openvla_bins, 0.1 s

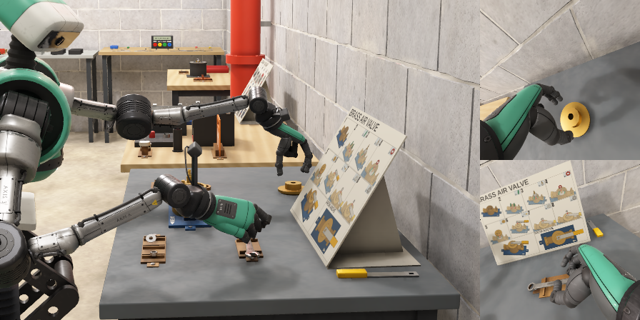R 14 136 1667, 20 43 88, 96 6 -26, 17, tips 17 25 107, 17 69 108, 6 44 74, -10 40 66, -21 39 60. L 143 25 2176, -1 98 21, -86 10 -49, 65, tips 15 -7 125, 23 -88 125, 6 -87 125, -10 -40 66, -22 -39 60. Base. Camera 534, 0 -98 -20

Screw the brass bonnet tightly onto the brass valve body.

128 128 128 128 128 128 45 128 128 128 128 128 128 128 128 128 128 128 128 128 128 128 128 130 128 128 128 128 172 128 128 128 128 129 128 128 129 128 128 128 128 128 128 128 128 128 128
